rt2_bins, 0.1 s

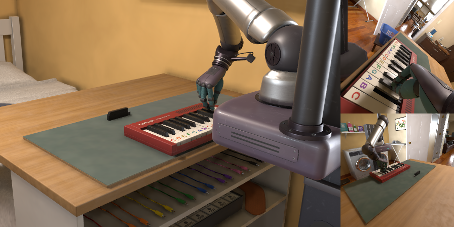R 466 -257 68, -1 0 -100, 0 100 0, 0, tips 14 42 124, 24 49 125, 6 50 124, -10 40 60, -21 40 54. Base. Camera -356 820 496, 65 -69 -32, -72 -69 3

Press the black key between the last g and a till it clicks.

0 136 135 131 130 127 114 218 128 122 129 129 132 128 128 133 129 129 128 129 128 128 128 128 128 128
